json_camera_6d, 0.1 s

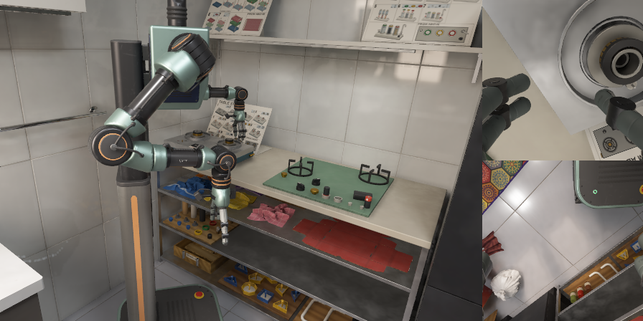R -67 215 1088, -4 94 34, -26 -34 90, 126, tips 0 -75 146, 12 74 147, -12 74 147. L -16 -136 1876, -4 94 34, -40 -33 85, 57, tips 0 38 145, 12 -36 146, -12 -36 146. Base. Camera 1446, 5 -94 -34
{"right": {"position": [-0.067, 0.215, 1.088], "rotation": [-0.965, 0.051, -0.258, -0.259, -0.342, 0.903], "gripper": 0.126, "thumb": [0.000, -0.075, 0.146], "index": [0.012, 0.074, 0.147], "middle": [-0.012, 0.074, 0.147]}, "left": {"position": [-0.016, -0.136, 1.876], "rotation": [-0.916, 0.101, -0.389, -0.400, -0.331, 0.855], "gripper": 0.057, "thumb": [0.000, 0.038, 0.145], "index": [0.012, -0.036, 0.146], "middle": [-0.012, -0.036, 0.146]}, "base": [0.000, 0.000, 0.000]}

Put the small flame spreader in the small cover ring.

{"right": {"position": [-0.067, 0.215, 1.088], "rotation": [-0.965, 0.050, -0.258, -0.259, -0.343, 0.903], "gripper": 0.126, "thumb": [0.000, -0.075, 0.146], "index": [0.012, 0.074, 0.147], "middle": [-0.012, 0.074, 0.147]}, "left": {"position": [0.025, -0.117, 1.842], "rotation": [-0.922, 0.095, -0.374, -0.384, -0.332, 0.862], "gripper": 0.057, "thumb": [0.000, 0.038, 0.145], "index": [0.012, -0.036, 0.146], "middle": [-0.012, -0.037, 0.146]}, "base": [0.000, 0.000, 0.000]}
